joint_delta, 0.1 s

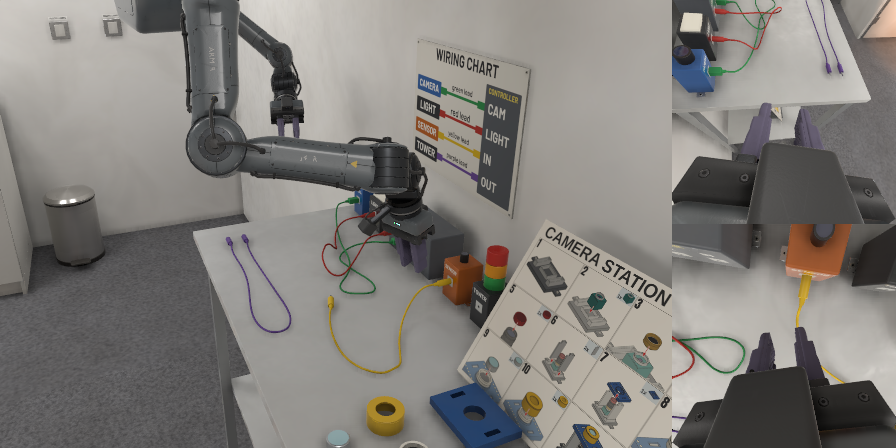R joints -16 19 25 94 -64 -55 30, 339 -428 100, 23 5 -97, 26 -96 1, 26. L joints 52 58 -95 88 -44 37 7, 335 216 182, -26 -78 -57, -95 31 0, 30. Torso joints 693. Base. Camera -268 -1335 685, 39 82 -42, 90 -44 -1

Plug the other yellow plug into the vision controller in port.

R420520497560451558424500 B500500500
